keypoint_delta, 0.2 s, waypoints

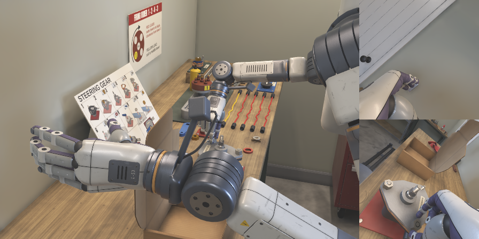R 131 617 1290, 0 100 0, -42 0 -91, 14, tips 15 26 124, 15 68 125, 7 42 72, -10 40 63, -22 39 57. L -145 267 575, -58 -3 81, 81 9 58, 96, tips 15 12 123, 21 -106 124, 4 -106 125, -13 -107 122, -28 -104 102. Base. Camera 725, 1 39 92, 100 -2 0

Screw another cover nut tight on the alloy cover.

R499499499484500500517500502t500500500i500500500m499501502r500500501l501500502 L500500500 B500500500
